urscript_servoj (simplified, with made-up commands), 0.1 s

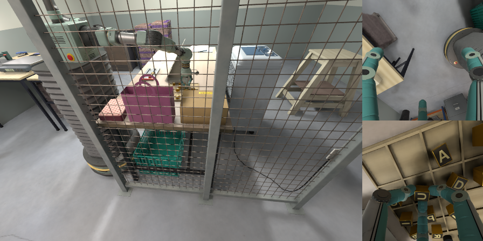R joints 93 99 -124 70 -98 71 -7, 206 -735 30, 0 0 -100, -72 69 0, 21, tips 0 -22 146, 17 11 146, -12 7 143. L joints 91 -15 76 97 -45 -132 55, 467 413 270, 0 0 -100, 0 -100 0, 142, tips 0 82 147, 71 -41 147, -71 -41 147. Torso joints 356. Base. Camera -905 -906 579, 76 16 -63, 17 -98 -5
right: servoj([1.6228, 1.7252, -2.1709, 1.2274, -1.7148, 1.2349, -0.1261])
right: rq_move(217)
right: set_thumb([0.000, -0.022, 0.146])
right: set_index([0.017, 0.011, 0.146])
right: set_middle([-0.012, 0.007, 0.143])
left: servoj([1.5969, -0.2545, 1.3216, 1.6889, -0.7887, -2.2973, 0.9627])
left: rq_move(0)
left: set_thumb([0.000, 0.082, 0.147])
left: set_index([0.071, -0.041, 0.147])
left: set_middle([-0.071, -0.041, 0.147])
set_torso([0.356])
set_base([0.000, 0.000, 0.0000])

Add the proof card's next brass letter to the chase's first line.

right: servoj([1.6205, 1.7325, -2.1458, 1.2361, -1.7376, 1.2587, -0.1274])
right: rq_move(244)
right: set_thumb([0.000, -0.012, 0.142])
right: set_index([0.007, -0.001, 0.140])
right: set_middle([-0.007, 0.004, 0.141])
